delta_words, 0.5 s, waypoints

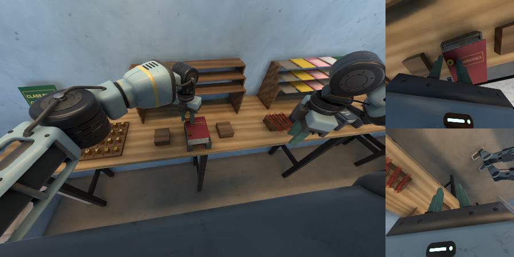R 326 333 253, 0 100 -1, -36 -1 -93, 32. L -24 415 414, 1 100 1, 92 -1 -39, 32. Base. Head -8 49. Camera 1373, 0 76 65, 100 0 0

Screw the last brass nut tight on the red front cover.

R right 0 L left 1 up 14 near 1 tipaway 0 open 1 B500500499
